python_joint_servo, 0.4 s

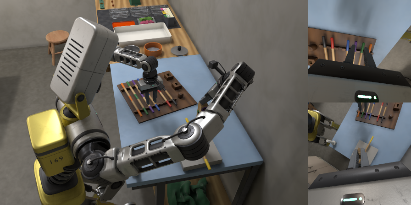R joints 119 28 -105 56 145 -101 -82, 496 -130 318, -24 49 -84, 89 45 1, 8. L joints 89 46 -83 110 93 -93 -31, 414 159 115, 1 -7 -100, -100 9 -1, 26. Torso joints 299. Base. Camera -23 -724 1005, 34 66 -68, 89 -45 0
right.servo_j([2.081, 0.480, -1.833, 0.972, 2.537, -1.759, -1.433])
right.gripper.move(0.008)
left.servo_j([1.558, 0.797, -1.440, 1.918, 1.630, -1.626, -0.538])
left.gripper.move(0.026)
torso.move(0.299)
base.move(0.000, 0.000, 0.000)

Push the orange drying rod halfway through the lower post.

right.servo_j([2.072, 0.480, -1.841, 0.980, 2.526, -1.752, -1.436])
right.gripper.move(0.000)
left.servo_j([1.501, 1.046, -1.464, 2.104, 1.571, -1.623, -0.556])
